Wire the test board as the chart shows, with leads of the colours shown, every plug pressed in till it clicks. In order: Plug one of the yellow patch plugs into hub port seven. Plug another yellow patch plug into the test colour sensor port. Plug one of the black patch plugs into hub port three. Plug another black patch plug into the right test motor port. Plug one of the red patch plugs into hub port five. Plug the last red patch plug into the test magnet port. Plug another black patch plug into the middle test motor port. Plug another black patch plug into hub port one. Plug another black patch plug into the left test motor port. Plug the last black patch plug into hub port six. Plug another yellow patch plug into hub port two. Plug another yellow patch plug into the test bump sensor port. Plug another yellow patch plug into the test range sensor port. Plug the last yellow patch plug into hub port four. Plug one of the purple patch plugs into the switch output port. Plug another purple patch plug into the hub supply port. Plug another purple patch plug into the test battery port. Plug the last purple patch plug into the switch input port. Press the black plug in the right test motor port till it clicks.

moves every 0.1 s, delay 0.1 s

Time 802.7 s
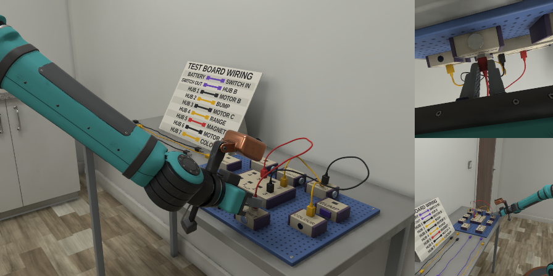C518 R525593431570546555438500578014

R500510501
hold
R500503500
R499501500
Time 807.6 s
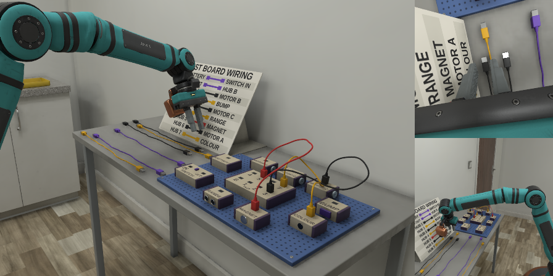C518 R492590546527591469423501437022

R497520505
hold
hold
hold
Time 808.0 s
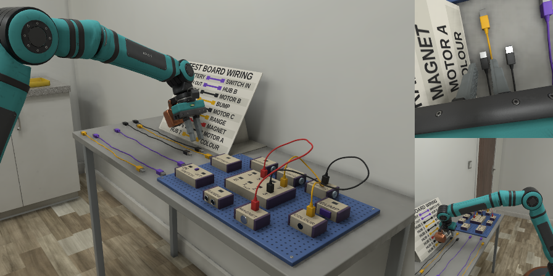C518 R491597549527591468423500436022

hold
R499509500498495498500
R500519500497491497500
R499524500
R499520499
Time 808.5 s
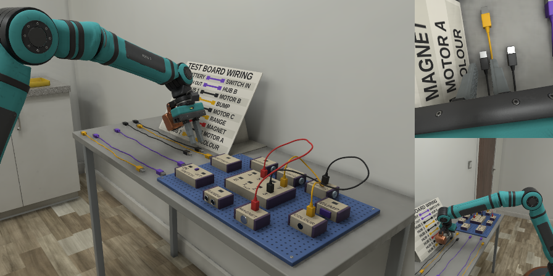C518 R491601549530590468427500432022

R499512499
hold
hold
R499500499500499500478
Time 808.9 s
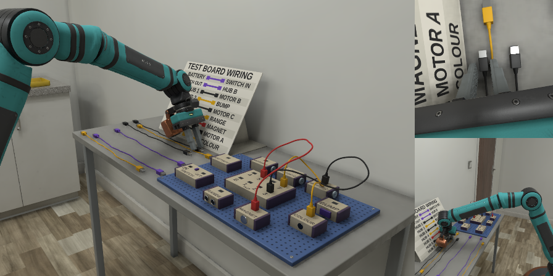C518 R491605549532589468429500430022

hold
hold
hold
R499498499
R500488499
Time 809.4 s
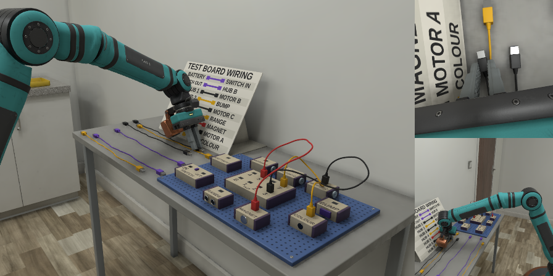C518 R491605548532589468429500429014

R501474497
R505456492502501500500
R510443486504501500500
R516437480508502500500
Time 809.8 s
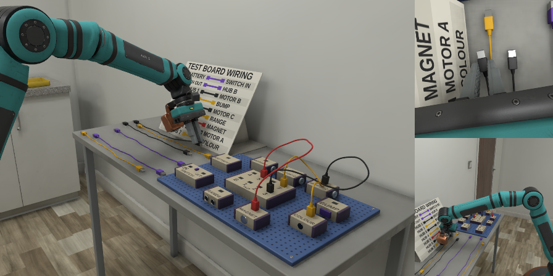C518 R492595547532590469429501430014

R520436475511503500500
R525441469514504500500
R530449463517505500500
R535462456518505500500
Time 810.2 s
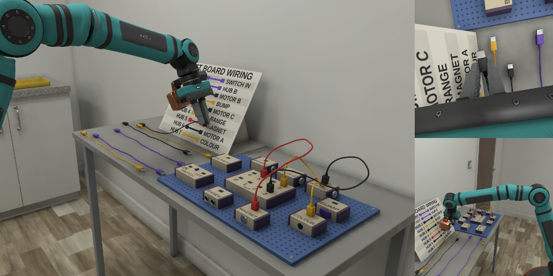C518 R499578540530593479427508432014

R540471451520506500500
R542479448520506500500
R543483447520507500500
R544484446519508499500
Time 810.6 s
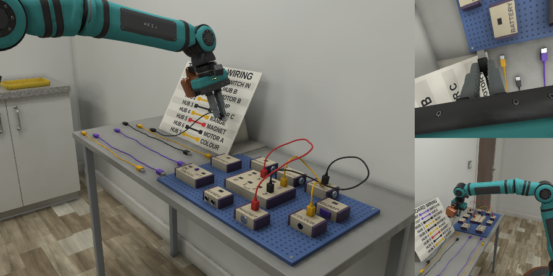C518 R511570525529596497423521440014

R544484446519508500500
R544485445518509500500
R544485445518509500500
R545485445518510500500
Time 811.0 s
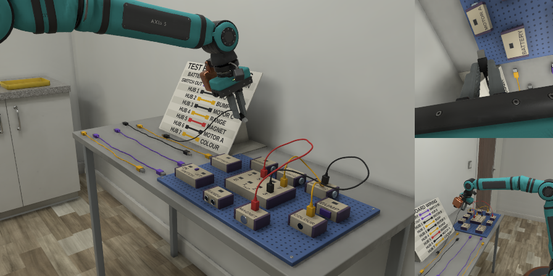C518 R525565508529595514418532453014

R545485445518511500500
R545486445518511500500
R544488446518512500500
R538497454518513501500
